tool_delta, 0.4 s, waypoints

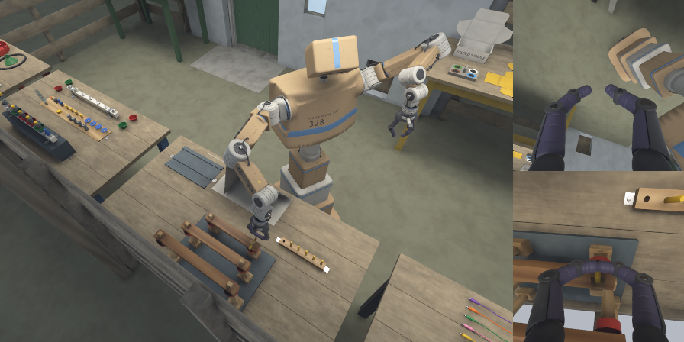R -41 1212 570, -10 99 -2, 83 7 -56, 0, tips 0 -8 130, 0 5 131. L 631 996 975, 5 100 0, -99 5 12, 20, tips 0 19 146, 0 -18 147. Base. Camera 2200, -3 79 61, 100 4 0

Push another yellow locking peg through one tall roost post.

R506500477501501501500t500502499i500494497 L500499500500500500501t500499499i500500500 B500500500
